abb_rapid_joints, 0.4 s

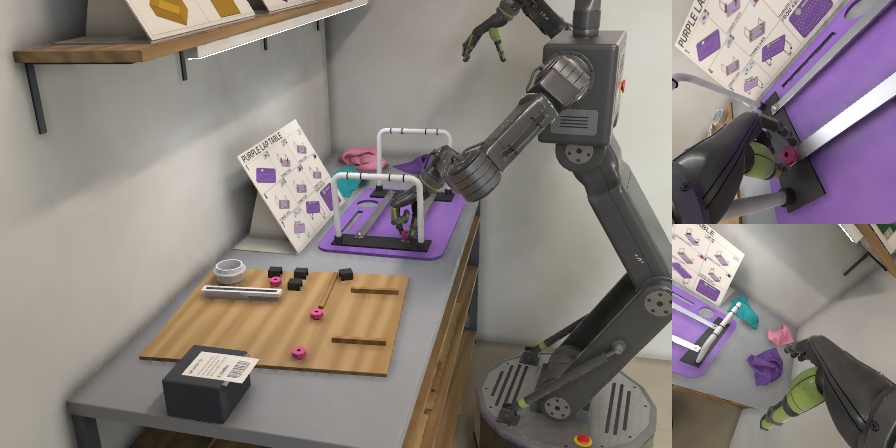R joints 52 79 -7 129 -94 103 -139, 353 -345 410, -1 0 -100, 100 -1 -1, 96, tips 15 -12 123, 21 106 124, 4 106 125, -13 107 122, -28 104 102. L joints 39 54 -74 121 14 -80 76, 408 234 42, -2 14 -99, -99 -12 0, 8, tips -3 -30 125, 32 -62 125, 6 -45 70, -10 -41 62, -21 -40 56. Torso joints 464. Base. Camera -176 1847 742, 41 -84 -36, -91 -42 -5
T_ROB_R: MoveAbsJ [51.8,78.7,-7.4,129.0,-93.7,103.2,-139.0], vmax, fine, tool0;
T_ROB_R: g_MoveTo 96.0;
T_ROB_R: Set_thumb [15.0,-12.1,123.1];
T_ROB_R: Set_index [21.1,105.7,124.2];
T_ROB_R: Set_middle [4.0,106.3,125.3];
T_ROB_R: Set_ring [-12.5,106.7,121.6];
T_ROB_R: Set_little [-28.1,104.4,102.2];
T_ROB_L: MoveAbsJ [38.9,54.2,-74.0,121.3,13.6,-79.6,75.8], vmax, fine, tool0;
T_ROB_L: g_MoveTo 8.3;
T_ROB_L: Set_thumb [-3.0,-30.0,124.6];
T_ROB_L: Set_index [31.8,-62.0,125.5];
T_ROB_L: Set_middle [6.5,-44.6,69.8];
T_ROB_L: Set_ring [-10.2,-41.3,62.1];
T_ROB_L: Set_little [-21.5,-40.5,55.9];
Set_torso [464.3];
Set_base [0.0,0.0,0.0];

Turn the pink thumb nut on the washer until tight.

T_ROB_R: MoveAbsJ [51.8,78.7,-7.4,128.9,-93.8,103.2,-139.0], vmax, fine, tool0;
T_ROB_R: Set_thumb [14.9,-12.0,123.1];
T_ROB_R: Set_index [21.1,105.6,124.3];
T_ROB_R: Set_ring [-12.6,106.7,121.6];
T_ROB_L: MoveAbsJ [39.0,54.2,-74.0,121.3,13.7,-79.6,75.8], vmax, fine, tool0;
T_ROB_L: g_MoveTo 16.9;
T_ROB_L: Set_thumb [14.4,-25.9,123.9];
T_ROB_L: Set_index [15.3,-66.0,124.6];
T_ROB_L: Set_middle [6.4,-44.6,69.9];
T_ROB_L: Set_ring [-10.3,-41.2,61.3];
T_ROB_L: Set_little [-21.1,-40.5,56.0];
Set_base [0.1,0.0,0.0];
